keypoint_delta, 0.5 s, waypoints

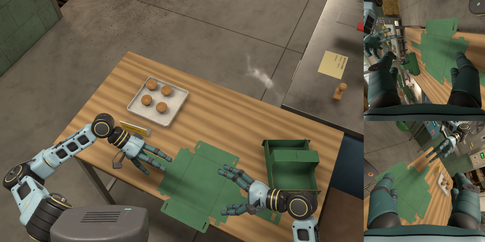R 103 942 343, -83 43 35, -7 -71 70, 112, tips 19 -66 131, 19 66 131, -19 66 131, -19 -66 131. L -115 993 450, 73 58 -37, -51 82 26, 112, tips 19 66 131, 19 -66 131, -19 -66 131, -19 66 131. Base. Camera 1159, -3 85 53, 100 3 0

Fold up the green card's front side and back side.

R496533486582549564469519451m500500500r500500500 L500500500i500500500 B500500500
